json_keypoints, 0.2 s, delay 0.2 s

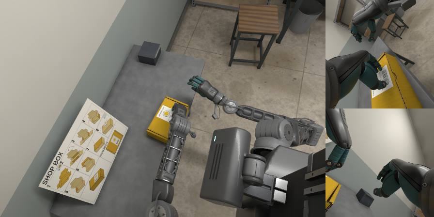R 407 -490 956, 82 -36 -45, 46 -5 89, 30, tips 15 24 125, 21 69 125, 4 69 125, -12 70 122. L 442 -325 894, 40 -6 -91, 2 100 -5, 36, tips 15 -21 125, 21 -72 126, 4 -73 125, -13 -72 122. Base. Camera 261 132 1973, 22 -40 -89, -94 -34 -8
{"right": {"points": [308.4, -446.4, 1009.5, 395.4, -488.2, 933.9, 418.2, -490.9, 978.1], "thumb": [15.0, 24.2, 124.8], "index": [21.2, 69.2, 125.4], "middle": [3.5, 68.9, 125.5], "ring": [-12.4, 69.9, 121.5]}, "left": {"points": [393.4, -317.7, 1003.6, 442.4, -296.7, 892.5, 441.0, -352.6, 895.5], "thumb": [15.3, -21.2, 124.6], "index": [20.8, -71.9, 125.7], "middle": [3.8, -72.6, 125.2], "ring": [-12.8, -72.4, 121.6]}, "base": [0.0, 0.0, 0.000]}

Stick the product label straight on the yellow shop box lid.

{"right": {"points": [308.8, -446.4, 1009.6, 395.7, -488.2, 933.9, 418.6, -490.9, 978.4], "thumb": [15.2, 24.0, 124.9], "index": [21.2, 69.3, 125.4], "middle": [3.6, 69.0, 125.5], "ring": [-12.4, 70.0, 121.5]}, "left": {"points": [375.8, -312.7, 1074.1, 424.8, -291.7, 963.0, 423.5, -347.6, 965.9], "thumb": [15.6, -21.2, 124.8], "index": [20.8, -71.8, 125.7], "middle": [3.9, -73.0, 125.4]}}
